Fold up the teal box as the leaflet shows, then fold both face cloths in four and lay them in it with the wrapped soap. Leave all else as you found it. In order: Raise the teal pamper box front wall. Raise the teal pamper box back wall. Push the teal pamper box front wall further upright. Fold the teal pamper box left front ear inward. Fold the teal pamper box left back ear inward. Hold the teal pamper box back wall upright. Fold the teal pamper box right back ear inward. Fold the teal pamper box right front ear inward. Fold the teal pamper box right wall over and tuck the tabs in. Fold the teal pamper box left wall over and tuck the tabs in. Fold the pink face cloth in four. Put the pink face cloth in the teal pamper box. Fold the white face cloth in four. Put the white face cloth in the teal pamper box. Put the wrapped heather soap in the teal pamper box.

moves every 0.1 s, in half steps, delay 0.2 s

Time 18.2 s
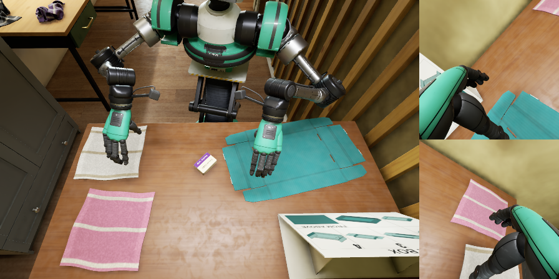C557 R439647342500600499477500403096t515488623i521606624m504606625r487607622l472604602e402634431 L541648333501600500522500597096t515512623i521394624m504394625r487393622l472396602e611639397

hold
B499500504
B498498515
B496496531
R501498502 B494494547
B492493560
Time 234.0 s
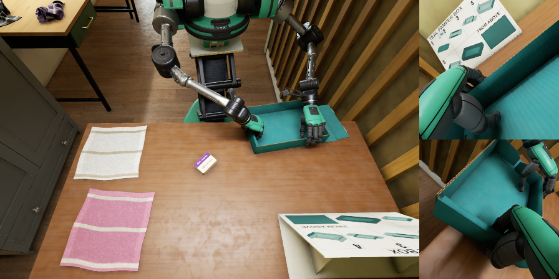C557 R547688385495600499598505519003t515537622i517555624m503556623r488556620l472557609e462631428 L605688377501591459497541591042t516477623i520417625m504421625r488425622l473411609e628651500

hold
R505502496t502518493i502489496m501497499r500498500
R503498497t500501500i500499500m500499500r500500501
Rt500499500i499501500m500501500r500501500l500501500
Rt500499500i499501500m500502500r500502499l500502500
Rt500499499i499502499m500502499r500503499l500503500
R501500497t500499499i500502499m500503499r500503500l500504500
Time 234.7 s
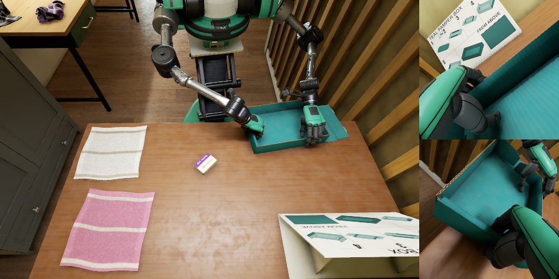C557 R547688385495600499598505519007t515535623i517556624m503557624r487556621l472557609e461631428 L605688377501591459497541591042t516477623i520417625m504421625r488425622l473411609e628651500

Rt500499499i500503500
Rt500497500i500504501m500504501r500504500l500504500
Rt500495501i502506501m500506501r500507501l500508500
Rt500495502i503506501m500506502l500508500
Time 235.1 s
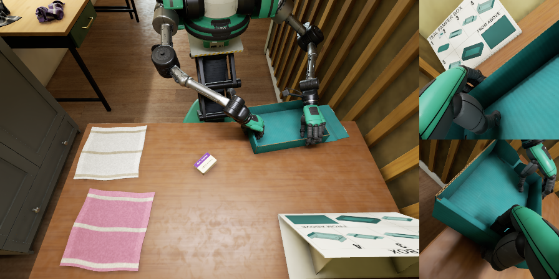C557 R547688384495600499598505519012t515533622i517559624m503560623r487560620l472561609e461631428 L605688377501591459497541591042t516477623i520417625m504421625r488425622l473411609e628651500

Rr500504501
Ri502503501r500502500
Rt501499501
Ri501501500m501501500r500501500
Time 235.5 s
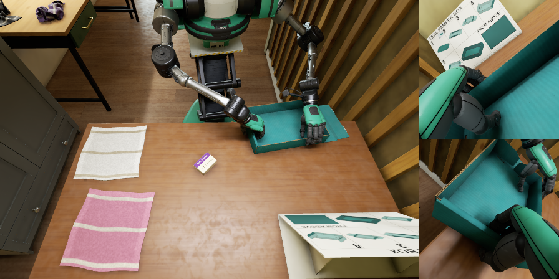C557 R547688384495600499598505519023t514527623i519566625m503566625r487566621l473569610e461631428 L605688377501591459497541591042t516477623i520417625m504421625r488425622l473411609e628651500

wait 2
R501492497
R501478497
R501466497
R501460497
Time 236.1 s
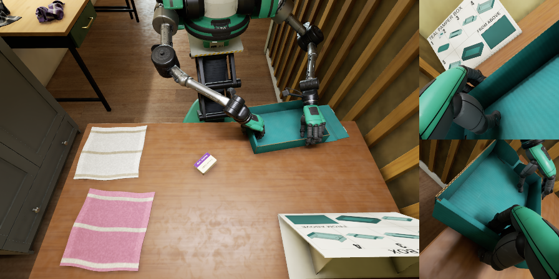C557 R547687384495600499598505519026t515526624i521567625m504567625r487568621l473570609e461631428 L605688377501591459497541591042t516477623i520417625m504421625r488425622l473411609e628651500

R502454499
R501450497
R489458499
R478468497
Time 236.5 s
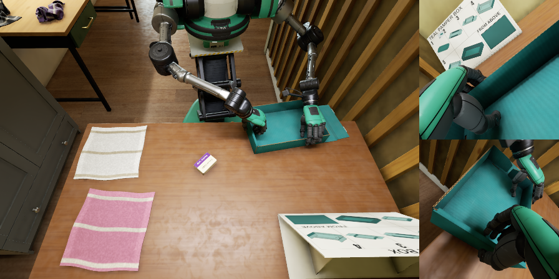C557 R547679384495600499598505519026t515526624i521567625m504567625r487568621l473570609e460627427 L605688377501591459497541591042t516477623i520417625m504421625r488425622l473411609e628651500

R475490495
R482506495
R491512497
hold
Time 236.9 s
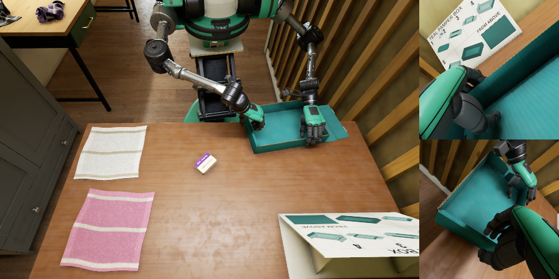C557 R543672384495600499598505519026t515526624i521567625m504567625r487568621l473570609e456625426 L605688377501591459497541591042t516477623i520417625m504421625r488425622l473411609e628651500

hold
R501504496
R501508496
R499514498
R499518498
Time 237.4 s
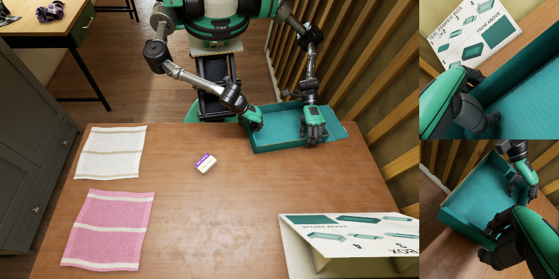C557 R542673384495600499598505519026t515526624i521568625m504567625r487568621l473570609e455625426 L605688377501591459497541591042t516477623i520417625m504421625r488425622l473411609e628651500

R499522498
R497524497
R497526497m499502502
R497526497
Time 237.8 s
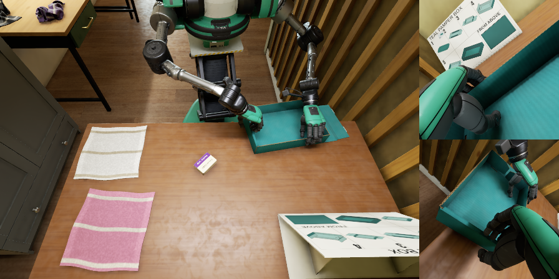C557 R542674384496600499598504519025t515526624i521566625m504566624r487568621l473570609e455626427 L605688377501591459497541591042t516476623i520417625m504421625r488425622l473411609e628651500

R497528497i501501501m499503502
R494528495m500504503
Ri501503502m500505503
R494528495m500506503
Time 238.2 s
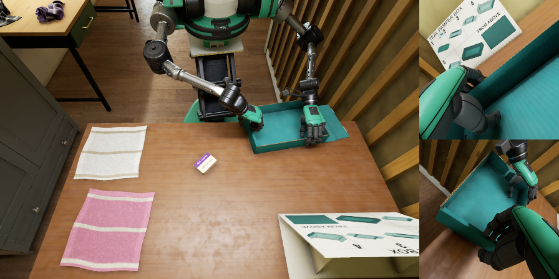C557 R543674384497600499598503519023t515526624i521565624m504564624r487568621l473570609e455626427 L605688377501591459497541591042t516476623i520417625m504421625r488425622l473411609e628651500

R494530495m499506503
Ri501504501m499506503
Rm499507503
Rm499507504
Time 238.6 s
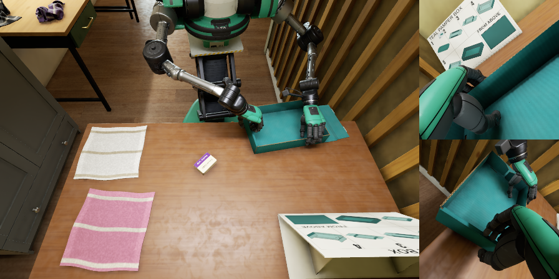C557 R542674384497600499598503519024t515526624i521566625m504565624r487568621l473570609e455626427 L605688377501591459497541591042t516476623i520417625m504421625r488425622l473411609e628651500

Ri501504501m499508504
Ri501505501
R499518496t500498500i501507501m499511504r500502500l500502500
R507498496502502508500i501508501
R517486495t500496500i501510501m499514504r500504500l500504500
R530484495501502502500i500503500m499513503
R539488496t500496500i499501499m500502498r500504500l500504500
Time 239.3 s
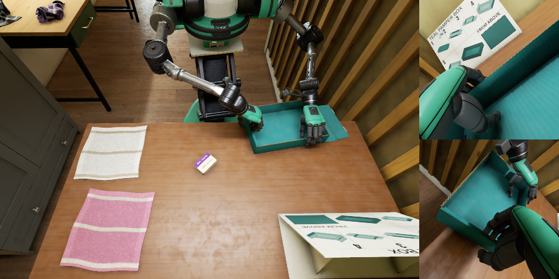C557 R542674384496600499598504518030t515525624i522571626m504568625r487569621l473571609e455626426 L605688377502591459497541591042t516476623i520417625m504421625r488425622l473411609e628651500

R546494498501500497500t500496500m501497497r500504500l500504500
R552498498501500496500t500495500i499502500m501497498r500505500l500505500
R558502498501502496500t500494500i500504500m500501499r500505500l500505500
R562508497501502496500t500495500i500504500m500503500r500505500l500505500
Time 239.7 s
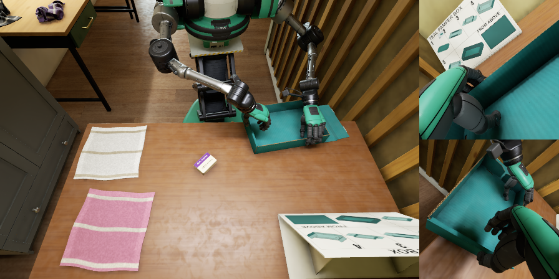C557 R549671384495600500598504518040t515521624i521575625m503577626r487574621l473576610e462624426 L605688377501591459497541591042t516477623i520418625m504421625r488425622l473411609e628651500

R562516497501502496500t500494500i500506500m500506500r500506500l500506500
R556530497501502496500t500496500i500503500m500504500r500504500l500503500
R546542498t500494500i500506500m500506500r500506500l500503500
R535552497t500496500i500503500m500503500r500503500l500503500e545510515
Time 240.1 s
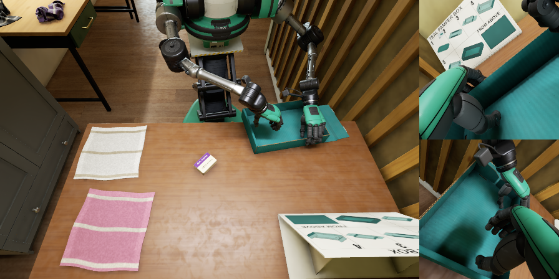C557 R561672384499600501599501517050t515514624i521580625m504580625r487580621l473583610e474624428 L605688377501591459497541591042t516477623i520418625m504421625r488425622l473411609e628651500

R527554498t500494500i500506500m500505500r500505500l500506499e538506513
R516552497t500496500i500503500l500504499e529508512
R510548497t500496500i500504500m500504500r500504500
R503538497l500501500
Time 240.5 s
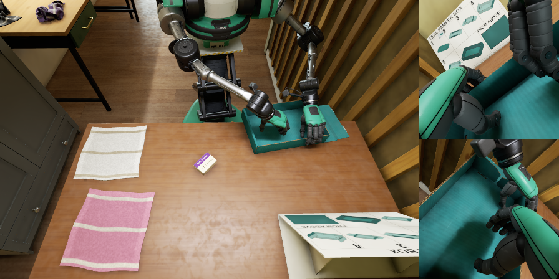C557 R569681384500600501599500516061t515509624i521585626m504585625r487586621l473588609e483626431 L605688377501591459497541591042t516477623i520418625m504421625r488425622l473411609e628651500

hold
R501508497l500501500
hold
hold
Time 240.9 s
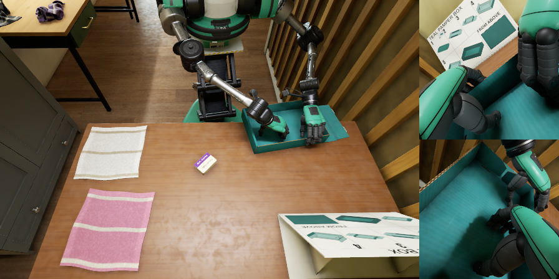C557 R570688384500600501599500516069t515505624i521589626m504589625r487589621l473591609e487628433 L605688377501591459497541591042t516477623i520418625m504421625r488425622l473411609e628651500

Rm500501500
R501508497500500500500
R501512497
R501514497
R499514498
R499514498i500501500m500502501
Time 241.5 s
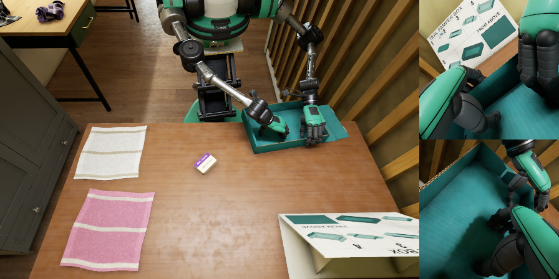C557 R570689384501600501599499516069t515505624i521589626m504588625r487589621l473591608e487628433 L605688377501591459497541591042t516477623i520418625m504421625r488425622l473411609e628651500

R499516498
Rm500503501
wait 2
R499514498t501499500 L503506501504500501500t499510502i501502501m500499501r500499500
R499512498m501504502 L503486501r500497500l500501500
Ri500502500 L502470499503500501500t499515501i500497500m500493500r500491500l499499500
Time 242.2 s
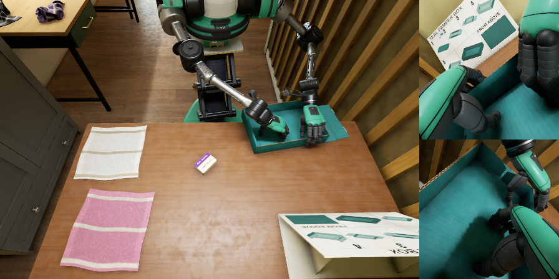C557 R570689384501600501599499516069t515505624i521589626m504588625r487589621l473591608e487629433 L605688377501591459497541591042t516476623i520417625m504421625r488425622l473411609e628651500

R499514498 L502460499t500507500i500501500m500498500r500494500l499503500
R498516501 L502456499496502501500t500507500i500495500m500494500r500491500l499497499
Ri500499500m499506501 L502456499496502499500t500502500i500499500m500498500r500497500l500499499
Rm499506501 L501452497494502500500t500508500i500493500m500493500r500492500l500496499
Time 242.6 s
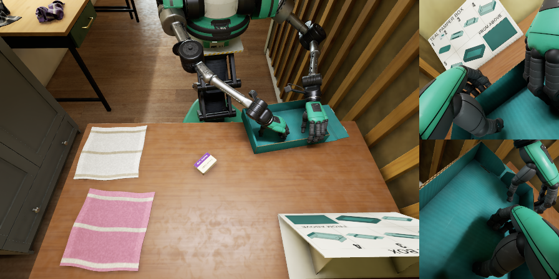C557 R570689384501600501599498516070t516504624i521590626m505587625r487589621l473591608e486629432 L606682377501592461497539592057t515489624i521417625m504417625r488417622l473414610e629648500

R496516499m499507501 L500448500494502500500t500503500i500498500m500498500r500498500
R492516501t500501500 L500450506494502500500t500507500i500494500m500493500r500493500l500496499
R484518501m498507502 L497454518492504501500t500502500i500498500m500497500r500498500l500497499
R473518500m499507502 L494462535488506502500t500507500i500493500m500492500r500493500l500493497
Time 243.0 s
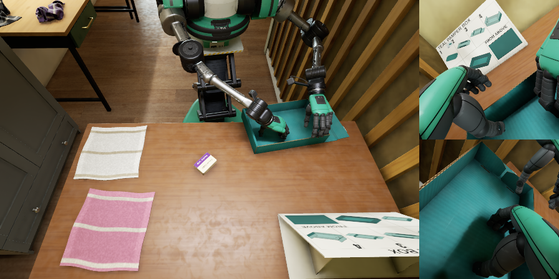C557 R570689384501600501599499516070t515504624i521590626m505588625r487589621l473591608e486629432 L606671378501590457498543590068t515495624i521411626m504412626r488411622l472410609e631645501

R462518500t500498500 L491470551484508501500t500503500i500497500m500497500r500497500l500496499
R451518499m500501501 L489476564482508502500t500508500i500493500m500493500r500493500l500494497
R446518501t500499500m501501500 L486480569482508502500t500503500i500497500m500497500r500497500l500498499e525444578
R451518499t501511500i500494500m501494500 L487486559486508502500t500508499i500492499m500492499r500492500l499494497e520440563
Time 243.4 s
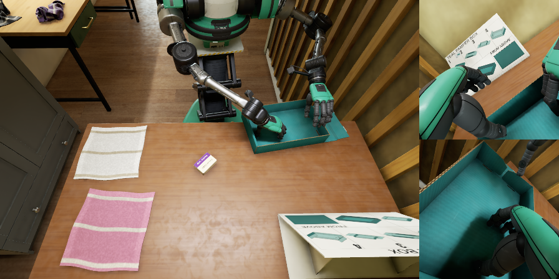C557 R566689384502600500599498516073t515507624i521589626m503600626r487589621l473591608e480629430 L604663386498586448502552586081t515501625i521405626m504405626r488405622l472403606e635640509

R461518498t502523498i500488500m501489500 L489490543488506502500t500506499i500494499m500493500r500493500l499493497e514446544
R470518497t502529496i499483499m501486500 L492494534490506501500i500495499l499494497e508456533
R472518498t502515498i500490500m501488500 L493494532492506501500m500498500e504470532
R468518498t500496501i500496500m500490500 L490494535492506502500t501502500i500498500m500498500r500498499l500498499e496496541
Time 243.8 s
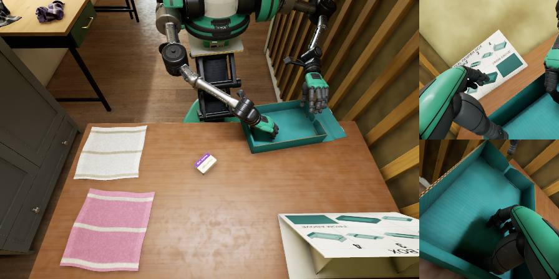C557 R558689384501600500599499516056t515519624i521585626m504597625r487589621l473591608e471629428 L602660397495580440505561579096t515510624i521396625m504396625r488396622l472399604e639629522

R461518498t499474502i501504500m500493500r500497500l500497501 L491496543490506501500
R458518499t499467501i500510500m500500501r500501500l500501500 L490494549488506502500t500501500
R453518498t499467500i500512500r500501500l500501500 L495498556486506502500
R446518496t499472499i500511500m500504501 L493502563484508503500
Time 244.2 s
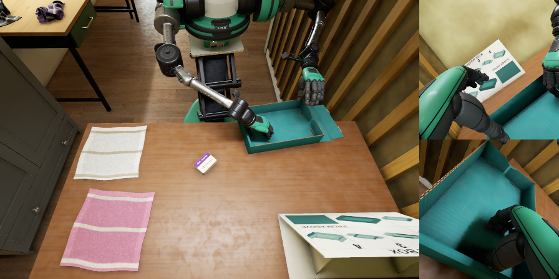C557 R553689384501600501599499516046t516522624i521581625m504585625r487588621l473590609e465630428 L599658405491575435508566575096t515512623i521395625m504394626r487394621l472396603e638628530

R442518495t500477497i500507499m500505501 L492506568482510502500
R441518498i501500500m500507501 L490508566482510502500
R444516497t499488497i500498500 L488512561484510503500
R451516497t499492498i500496501m499510502 L490516554485510505500
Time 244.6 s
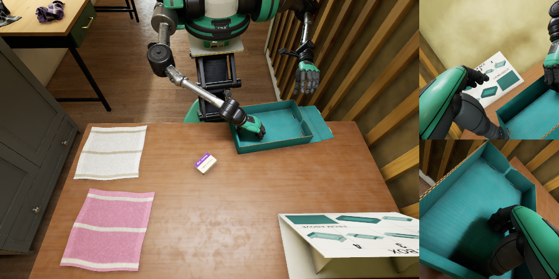C557 R544689384501600500599499516075t516498624i521594625m504584624r487590621l473592608e457630427 L597658418486567427511574566096t515512623i521396625m504394626r487393621l472396602e630638548

R457516497t499494498i500496500m499510502 L492520542487508504500
R462516500t500496498m499511502 L495526531490506503500
R466516500t500497498i500495500m500511502 L495532523494504502500
R470516499t501497498m500512502 L497534516496502501500
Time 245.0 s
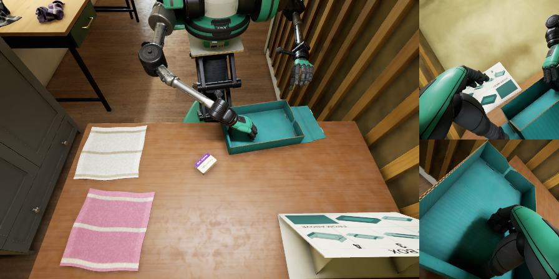C557 R536689383501600500599499516076t514497624i521592625m504585624r487590621l473592608e449630428 L595661428480558421513581557096t515512623i521396625m504394626r487393621l472396602e618644561

R474516498t501497498i500497501m500513502 L499536509496500501500
R477516499 L500536506
R481518500m500512501 L499530504499500503500
Rt501492498m500510501 L498516501
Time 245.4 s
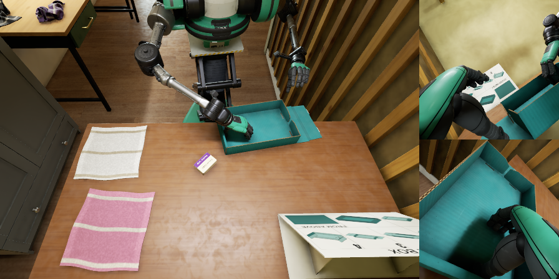C557 R532688383501600500599499516070t514504623i521589626m504589625r487590621l473592608e445630429 L595668431479555419513583554096t515512623i521396625m504394626r487393621l472396602e611648565

Rt501491498m500507501 L499506498500500500500
Rm500505501
Rt501490499
Rt501489498i500500499m500504501
hold
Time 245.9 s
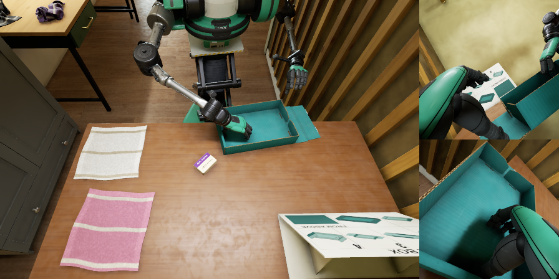C557 R531688383502600500599498516072t515503623i521588626m504593625r487590621l473592608e444630429 L595671432479555419513584553096t515512623i521396625m504394626r487393621l472396602e609650565

Ri500501500m500503502 L499498498
R489516499502500506500m500503502 L498496501
Ri500501500m500503502 L496494501
Rm500503502
Rm500503502 L499500498
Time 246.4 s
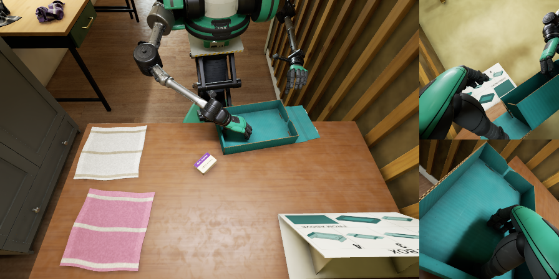C557 R531689383503600500599498516074t515501622i521589626m504591625r487590621l473592608e444630429 L594670432478555419513584553096t515512623i521396625m504394626r487393621l472396602e609650565

hold
Rm500502502
R491516499t500492499 L499502496
R487512498501500504500 L500510494
R480510498 L503522491
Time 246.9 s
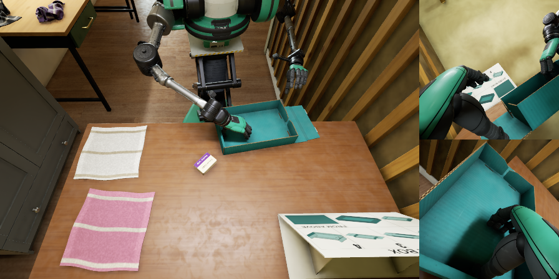C557 R531689383503600500599497516074t515501622i521589625m504591625r487590621l473592608e443630429 L594670432479555419513584553096t515512623i521396625m504394626r487393621l472396602e609650565

R475512500m500502501 L505534488499500498500
R473516500501500508500t499494498 L503540484497500499500
R473518500m500502501 L502540480497500499500
R475518500 L504538480
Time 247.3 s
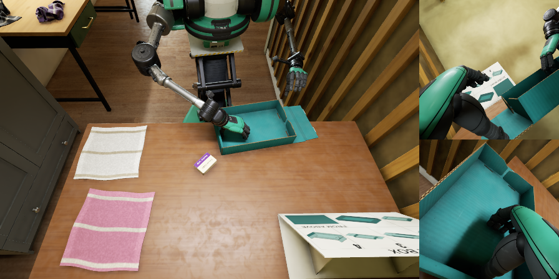C557 R529688383503600500599497516075t515499622i521589625m504590626r487590621l473592608e441630430 L595674431479555419513584553096t515512623i521396625m504394626r487393621l472396602e608652564

R477518499 L502532480
R481518500 L501524485
R485518499 L501512491
L501506496
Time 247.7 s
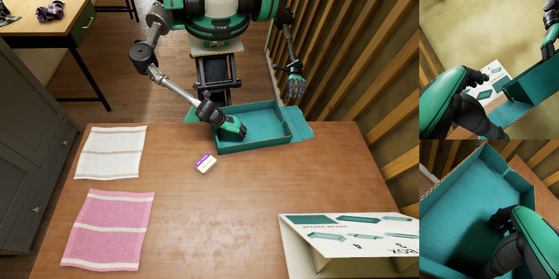C557 R525688383502600500599498516075t514500622i521589625m504590625r487590621l473592608e439630430 L596682427479554418513584552096t515512623i521396625m504394626r487393621l472396602e607658559

hold
Rm500501501
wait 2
R489520499
R489522499
